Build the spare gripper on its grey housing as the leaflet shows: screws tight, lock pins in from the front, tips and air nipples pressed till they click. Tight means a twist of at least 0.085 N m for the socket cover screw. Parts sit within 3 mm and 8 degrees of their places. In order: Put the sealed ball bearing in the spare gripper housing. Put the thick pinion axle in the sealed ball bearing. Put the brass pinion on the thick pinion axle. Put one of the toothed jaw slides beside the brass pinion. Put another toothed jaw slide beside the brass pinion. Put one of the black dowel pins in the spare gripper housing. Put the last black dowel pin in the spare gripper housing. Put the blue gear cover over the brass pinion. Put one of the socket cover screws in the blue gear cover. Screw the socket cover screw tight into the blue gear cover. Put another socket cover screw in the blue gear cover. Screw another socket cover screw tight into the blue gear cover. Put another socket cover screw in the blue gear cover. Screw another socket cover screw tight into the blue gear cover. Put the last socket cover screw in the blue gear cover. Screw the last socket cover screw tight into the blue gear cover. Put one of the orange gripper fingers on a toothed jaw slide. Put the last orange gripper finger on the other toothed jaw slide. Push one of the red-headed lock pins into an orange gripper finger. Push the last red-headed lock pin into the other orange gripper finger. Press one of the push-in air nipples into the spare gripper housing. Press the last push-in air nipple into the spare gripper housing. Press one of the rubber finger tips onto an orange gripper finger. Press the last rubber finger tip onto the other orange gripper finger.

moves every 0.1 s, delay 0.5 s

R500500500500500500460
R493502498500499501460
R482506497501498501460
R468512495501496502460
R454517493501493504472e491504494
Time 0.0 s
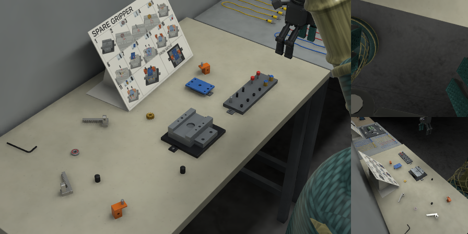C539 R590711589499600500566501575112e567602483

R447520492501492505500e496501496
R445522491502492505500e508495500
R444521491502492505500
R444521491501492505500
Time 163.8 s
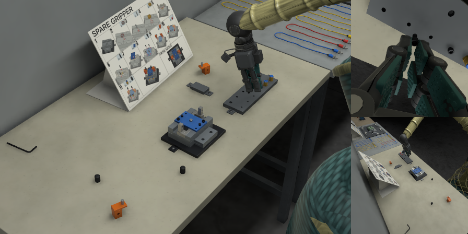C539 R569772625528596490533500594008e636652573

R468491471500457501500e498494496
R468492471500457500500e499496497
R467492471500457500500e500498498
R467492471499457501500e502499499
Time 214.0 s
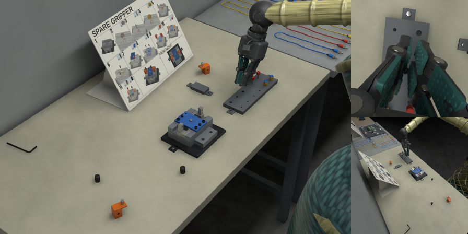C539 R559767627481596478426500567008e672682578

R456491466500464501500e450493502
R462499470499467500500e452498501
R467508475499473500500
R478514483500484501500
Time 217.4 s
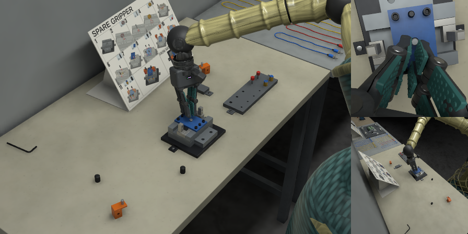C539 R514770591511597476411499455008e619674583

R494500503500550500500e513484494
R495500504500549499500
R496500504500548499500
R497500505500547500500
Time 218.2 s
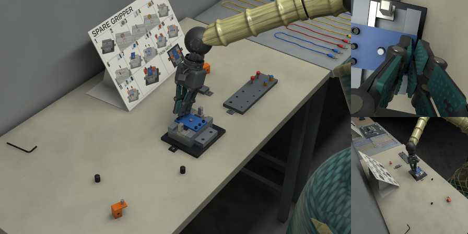C539 R509770592478596481434500575008e628665580

R502500504500542499500
R503500504500541499500e440463454
R503500503500540498500
R504500503500541498500
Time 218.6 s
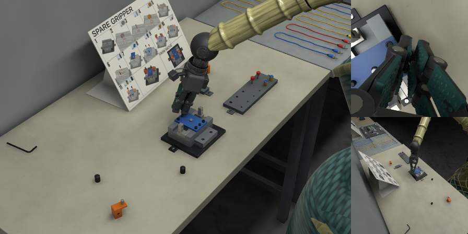C539 R508770595470595499498500600008e622648571

R505500502500543499500
R504500501500536499510
R503500500500519499509
hold
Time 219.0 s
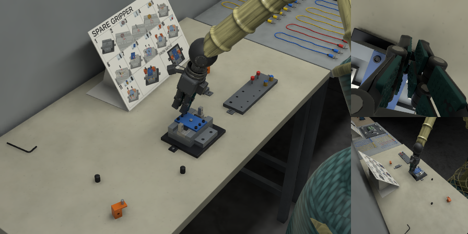C539 R509770597475595517558501581008e599629553

hold
R499499499500493500500
R496498498500477500500
R496497497500464500500e551507539
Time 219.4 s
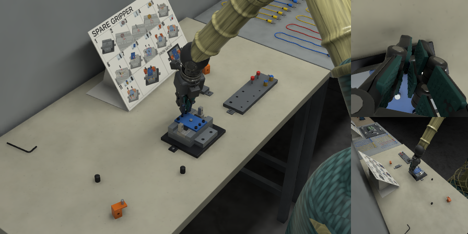C539 R511770598489596528594501534010e575622534

R497498497500459500500e561515547
R497500497500459500500
R496500495500461500500
R496500494500460500500
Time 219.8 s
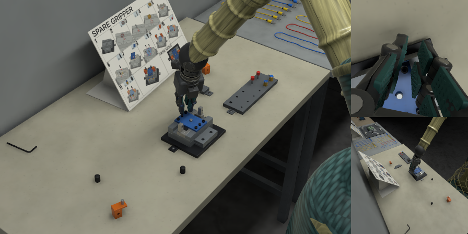C539 R511770598490596528594500533017e574622533

R498500495499459500500
R500500496499459501500
R500500495499458501500e542551534
R500500493500456500500e530548528
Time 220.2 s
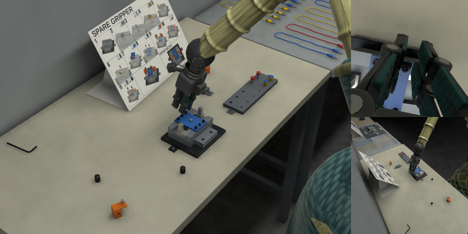C539 R509769597478596520566500575017e597628551

R502501493500455500500
R502501494499454500500
R503500494499453500500
R504500495500452500500
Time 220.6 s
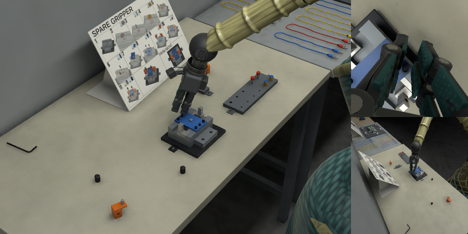C539 R508769595472596503510500599017e620646570

R505500495500451500500e489521508
R506500497499449500500
R507502499499446500500
R505502499500452500483
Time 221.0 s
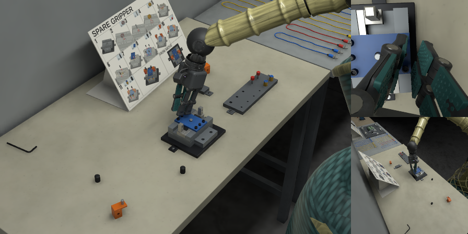C539 R509770593476596485446500584017e628664579

R502501499500473500500
hold
R500500499500499500500
R499499499500507500500e504501500
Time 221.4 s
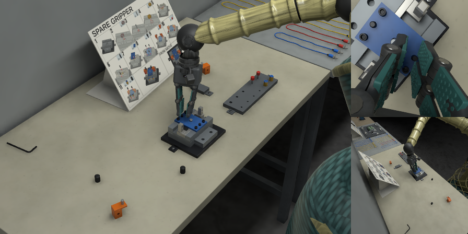C539 R512770591496596471401500515017e624673583

R496500498501529500500
R494500499501547500500e518492498
R493500500500552500500e519491498
R494499502499552500500e517487496
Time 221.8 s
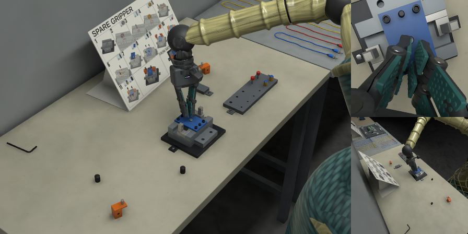C539 R513770591509596472404500471008e619674583

R494499503499550500500e512482493
R495500503500548499500e507478491
R496500504500547499500
R497500504500546500500
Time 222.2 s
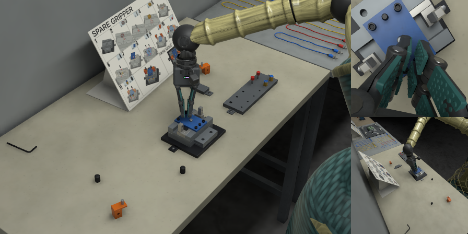C539 R512770591497596472400500509008e623673583

R498500505500545499500
R499500505499544499500e473457476
R500500505500544499500e464454470
R501500505500543499500
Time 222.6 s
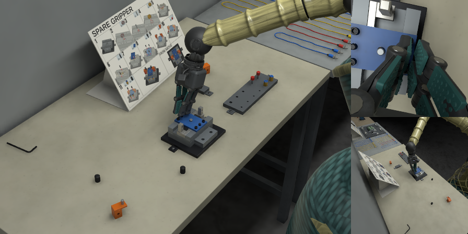C539 R509770592478596481434500575008e629666580

R502500504500542499500
R503500504500542499500
R503500503500541499500
R504500503500542499500e437477453
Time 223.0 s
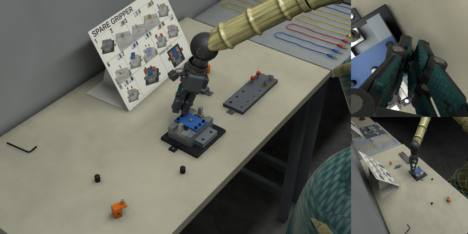C539 R508770595470595499498500600008e622649572

R505500502500543499500e441485455
R504499501500535499500e453492464
R502499500500517499500e475498481
hold
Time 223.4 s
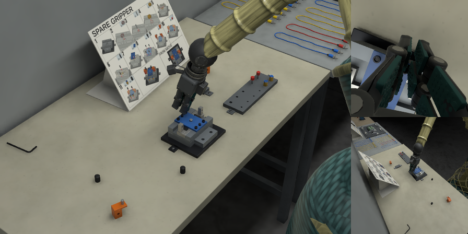C539 R509770597475595517559501581008e600630554

hold
hold
R500499499500500499510
R500499499500500500509
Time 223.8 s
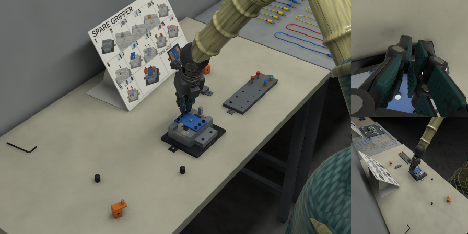C539 R511770599488595528593501538008e576622535

hold
hold
R499500499500492500500
R496499498500475499500
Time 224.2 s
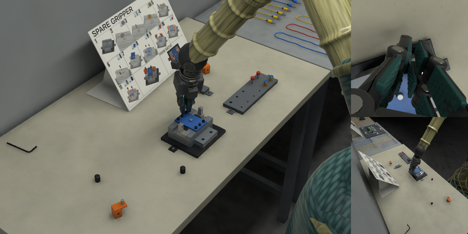C539 R511770599491595528595500530008e574622534

R496497498499463500500
R497498497499459500500
R498500496500459500500
R496500495500460500500e564535549
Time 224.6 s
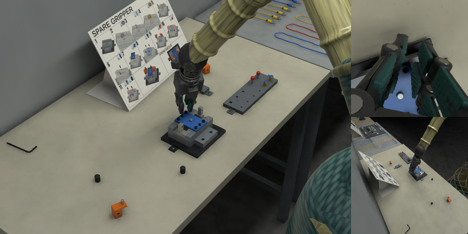C539 R511770598491595528596500530017e574622533

R497499495499459501500e563544548
R499500496499459501500e555547542
R500501494500458500500e545549536
R499500493500457500500
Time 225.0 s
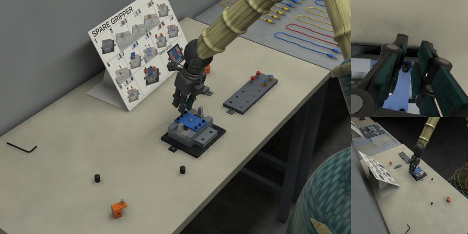C539 R509769598481596522576500565017e593626548

R500500494499456500500
R502501494499455500500
R503501494499454501500
R503500495499454501500e500529512
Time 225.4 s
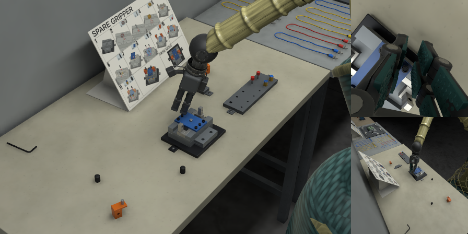C539 R508769595472596505515500599017e618643568

R504500495500452500500e493525510
R506501496500450500500
R506501497500448500500
R506501498500446500500
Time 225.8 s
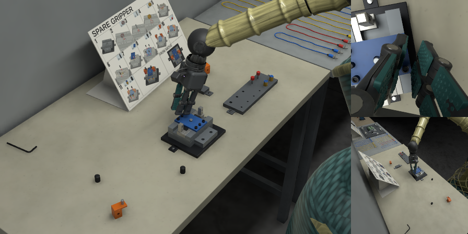C539 R509770593476596486450500587017e628662578

R505501499500456500483e482508502
R502501499500478499500e491506501
R501500500500494499500
hold
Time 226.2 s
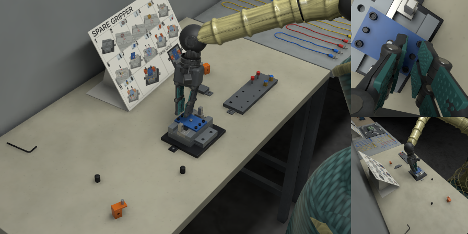C539 R511770591489596474408500540017e626672583

R498499499500511500500
R495499499501534500500
R493499499501549500500
R493499501500552500500e520489497
